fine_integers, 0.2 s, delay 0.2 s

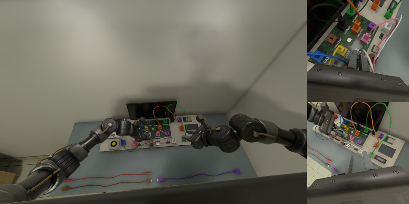R 371 -200 224, 45 37 -81, 64 -77 0, 30. L 469 1 52, 15 -59 -79, -95 -30 4, 9. Base. Head -5 52. Camera 126 -7 826, 61 -5 -79, -9 -100 0
37082,-19952,22376,-26378,-9491,-8591,2951,46932,114,5211,21342,-15434,6957,892,0,0,0,-865,9059

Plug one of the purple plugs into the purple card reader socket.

37056,-19933,22374,-26379,-9490,-8593,2951,46950,111,5293,21327,-15424,6981,2892,-8,0,0,-858,9057
